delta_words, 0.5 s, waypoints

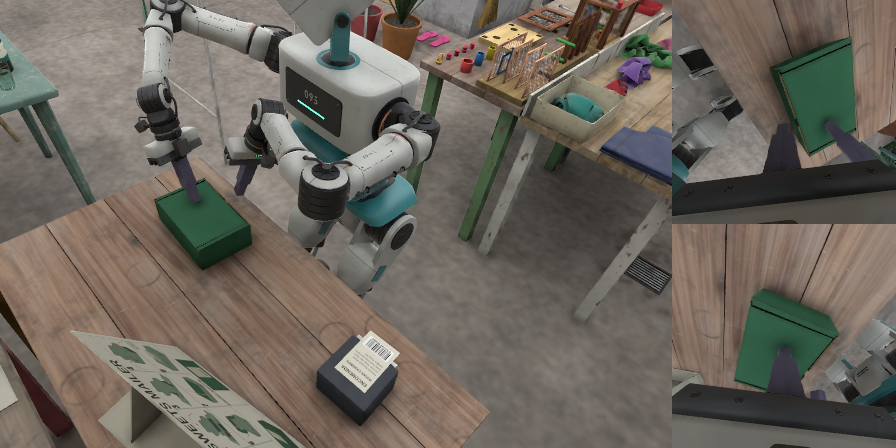R -314 832 894, 27 93 -26, 59 6 81, 0. L -200 817 914, -34 94 7, -85 -27 -46, 0. Base. Camera 1722, 4 71 70, 100 -6 0

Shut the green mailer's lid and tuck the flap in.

R left 1 up 29 tipaway 0 L right 12 up 10 near 54 cw 1 tipleft 4 open 30 B500500500
